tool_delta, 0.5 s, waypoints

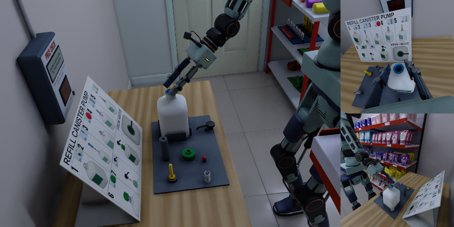R -53 586 941, -74 62 -28, -35 0 94, 49. Camera 804, -6 60 80, 100 10 0

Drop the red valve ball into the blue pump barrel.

R498449483501500499480
